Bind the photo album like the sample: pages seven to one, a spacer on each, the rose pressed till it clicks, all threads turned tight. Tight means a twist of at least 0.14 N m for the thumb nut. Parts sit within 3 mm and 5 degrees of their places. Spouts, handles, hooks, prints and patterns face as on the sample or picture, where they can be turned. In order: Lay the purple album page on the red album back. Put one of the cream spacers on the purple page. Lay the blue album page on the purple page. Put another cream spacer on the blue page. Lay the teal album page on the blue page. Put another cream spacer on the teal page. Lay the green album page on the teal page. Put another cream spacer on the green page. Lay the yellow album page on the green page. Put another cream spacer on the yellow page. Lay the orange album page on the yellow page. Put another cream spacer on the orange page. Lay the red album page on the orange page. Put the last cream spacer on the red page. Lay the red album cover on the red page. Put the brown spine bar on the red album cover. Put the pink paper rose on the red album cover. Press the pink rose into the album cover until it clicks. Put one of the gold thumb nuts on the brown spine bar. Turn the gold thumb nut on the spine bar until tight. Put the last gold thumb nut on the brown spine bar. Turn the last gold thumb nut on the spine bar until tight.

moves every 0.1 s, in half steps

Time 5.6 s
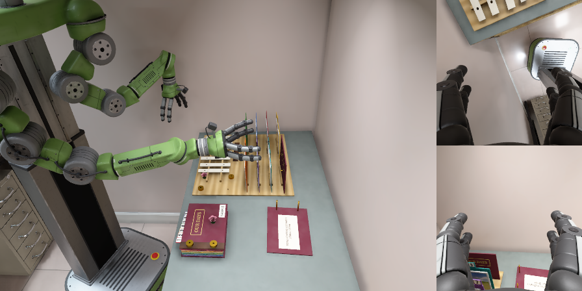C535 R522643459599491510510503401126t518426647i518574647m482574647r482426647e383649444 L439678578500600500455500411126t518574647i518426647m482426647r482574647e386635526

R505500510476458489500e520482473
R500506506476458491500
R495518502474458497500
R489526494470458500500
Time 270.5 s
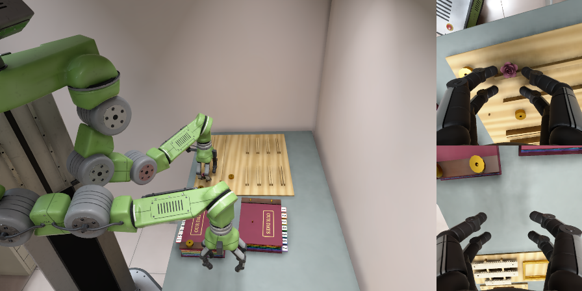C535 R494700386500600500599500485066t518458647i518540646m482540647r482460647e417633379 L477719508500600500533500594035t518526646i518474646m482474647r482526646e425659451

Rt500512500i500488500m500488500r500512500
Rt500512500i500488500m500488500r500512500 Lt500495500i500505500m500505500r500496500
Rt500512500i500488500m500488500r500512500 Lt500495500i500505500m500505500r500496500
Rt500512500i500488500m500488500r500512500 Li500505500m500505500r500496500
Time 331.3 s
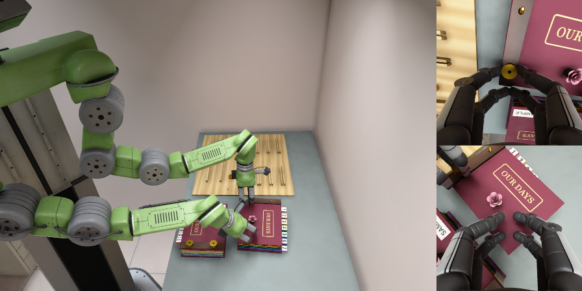C535 R513711423543582538566500425012t518486646i518514647m482514646r482486646e411648384 L515712462500600500502500400020t520518647i518481647m482494644r482507643e439655446

Lt500502500i500498500m500498500r500502500
Rr500496502 Lt500502500i500498500m500498500r500502500
Rm500504502 Lt499505500i500495500m500492501r500508501
Lt499507499i500493499m500486502r500513502
Lt499505499i500495499m500486502r500514502
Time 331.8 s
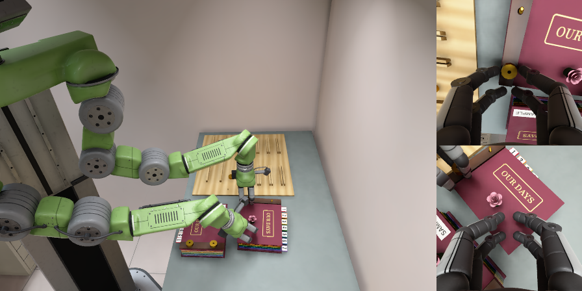C535 R513711423543582538566500425012t518486646i518514647m482514647r482486647e411648384 L515712462500600500501500400030t520523647i518477647m482487645r482514644e439655446

Li500498500m500489502r500510502
Lt499500500r500506501
Rm500505501 Lr500503501
hold
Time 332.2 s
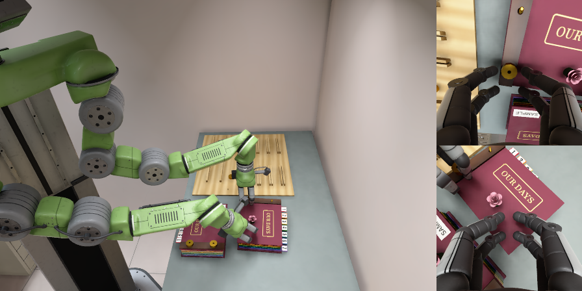C535 R513711423543582538566500425012t518486646i518514647m482514647r482486647e411648384 L515712462500600500501500400034t518525646i518475647m482476646r482524646e439655446

Lm500499500
L497496501m500499500r500501500
L497494501500498500500
L496490505500494500500
Rm500503501 L492486516500484500500
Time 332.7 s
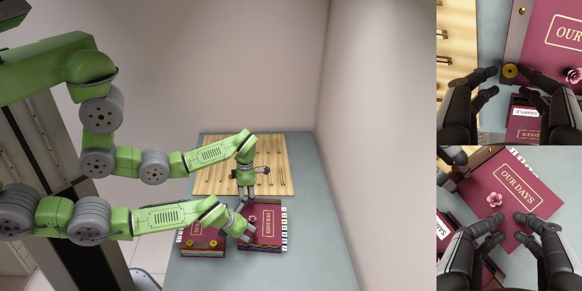C535 R513711423543582538566500425012t518486646i518514647m482515647r482486647e411648384 L515711462500600500503500400034t518525646i518475647m482475646r482525646e439655446

L489486530500472500500
L484488545500454500500
Rm500502501 L480492561500438500500
Rm500500501 L477494577502428501500t500492498
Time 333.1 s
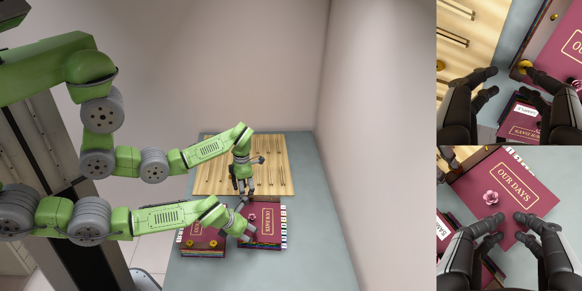C535 R513711423543581539566500425012t518486646i518514647m482517647r482482648e411648384 L512709471500600499535499406043t518534648i518475647m482475646r482525646e439655448

Rm500497500 L475494587503420499500t501488498
Rm500497499r500502499 L475496589503414499500t501486497
Rr500503499 L473498582500416500500t500496499
Rr500504498 L474504573502418501500t500501500
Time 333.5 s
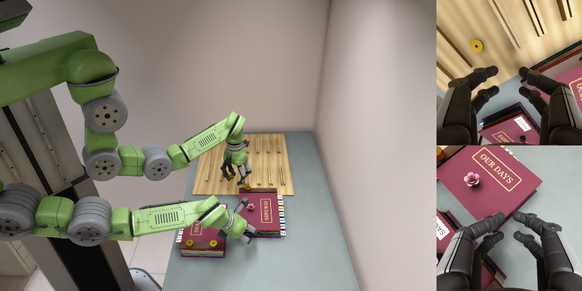C535 R513712423543582538566500425012t518486646i518514647m482514647r482483648e410648384 L507709489500600499583499444031t518522645i518475647m482475646r482525646e439657453

Rr500503499 L474510565502420501500t500503501
L482514551500430500500
L487518536500444500500
L491518520502460501500
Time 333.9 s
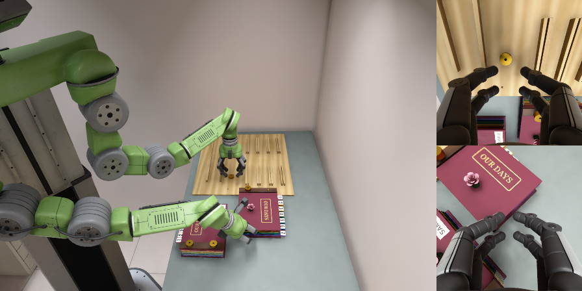C535 R513712422543582538566500425012t518486646i518514647m482514647r482486647e410648384 L503712501500600499600500494033t518525646i518475647m482475646r482525646e440659458

L494514511502474501500
L497508503500488500500
hold
hold
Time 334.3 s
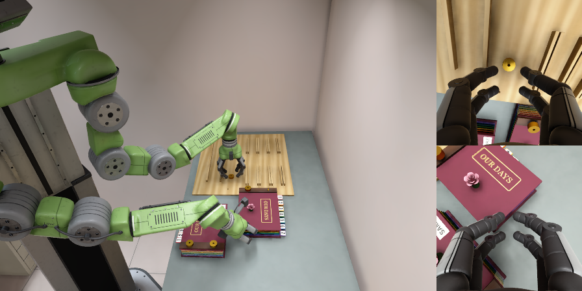C535 R513712422543582538566500425012t518486646i518514647m482514647r482486647e410648384 L503714502500600499600500506033t518525646i518475647m482475646r482525646e440660458

hold
L498504499
L496510501500498500500
L496516501
L498520499501498498500
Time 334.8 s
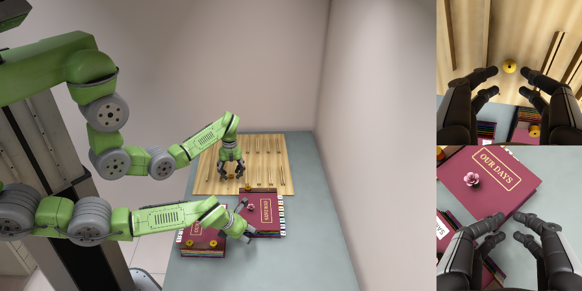C535 R513712422543582538566500425012t518486646i518514647m482514647r482486647e410648384 L502717502500600499600500507033t518525646i518475647m482475646r482525646e440661458

L498522499
L497520501
L497514501
L498508499
